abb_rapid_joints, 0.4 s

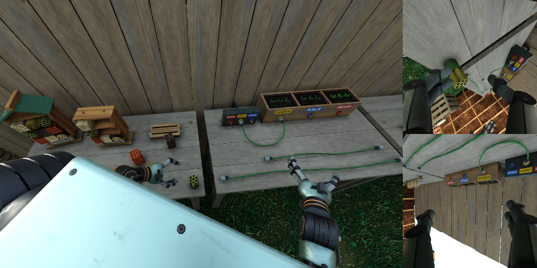R joints -30 4 128 -13 -25 -77, 478 -265 297, 96 -8 -28, 6 100 -7, 126, tips 0 -75 146, 12 74 147, -12 74 147. L joints -46 36 118 -119 30 -9, 307 247 131, 54 -46 -70, 82 14 55, 66, tips 0 42 146, 12 -41 147, -12 -41 146. Torso joints 931. Base. Camera 116 29 841, 52 22 -83, 40 -92 0
T_ROB_R: MoveAbsJ [-29.9,3.7,127.8,-12.9,-24.8,-77.5], vmax, fine, tool0;
T_ROB_R: g_MoveTo 126.1;
T_ROB_R: Set_thumb [0.0,-74.9,145.6];
T_ROB_R: Set_index [11.5,73.7,146.7];
T_ROB_R: Set_middle [-11.5,73.7,146.7];
T_ROB_L: MoveAbsJ [-45.6,35.7,117.6,-118.8,29.8,-8.7], vmax, fine, tool0;
T_ROB_L: g_MoveTo 65.6;
T_ROB_L: Set_thumb [0.0,41.9,145.7];
T_ROB_L: Set_index [11.5,-40.9,146.7];
T_ROB_L: Set_middle [-11.5,-40.7,146.4];
Set_torso [931.2];
Set_base [0.0,0.0,0.0];

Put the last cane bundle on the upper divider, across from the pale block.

T_ROB_R: MoveAbsJ [-29.9,3.8,127.8,-12.9,-24.8,-77.4], vmax, fine, tool0;
T_ROB_R: Set_index [11.5,73.6,146.8];
T_ROB_R: Set_middle [-11.5,73.6,146.8];
T_ROB_L: MoveAbsJ [-37.1,30.8,117.2,-119.7,50.9,13.4], vmax, fine, tool0;
T_ROB_L: g_MoveTo 65.5;
T_ROB_L: Set_thumb [0.0,41.2,145.3];
T_ROB_L: Set_index [11.5,-40.6,146.5];
T_ROB_L: Set_middle [-11.5,-40.5,146.4];
